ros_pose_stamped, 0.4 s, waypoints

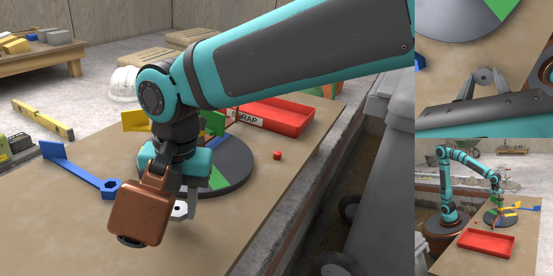R 633 24 240, 0 0 -100, -86 -52 0, 40. Base. Camera 346 300 618, 55 -67 -50, -76 -65 3
pose: {position: {x: 0.6326, y: 0.0241, z: 0.2397}, orientation: {x: 0.871, y: -0.491, z: -0.002, w: 0.002}}
gripper: {position: 0.0402}
base: {forward: 0.0000, left: 0.0000, turn_left: 0.000}

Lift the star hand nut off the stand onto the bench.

pose: {position: {x: 0.6329, y: 0.0230, z: 0.2201}, orientation: {x: 0.871, y: -0.491, z: -0.002, w: 0.001}}
gripper: {position: 0.0302}
base: {forward: 0.0000, left: -0.0001, turn_left: 0.000}
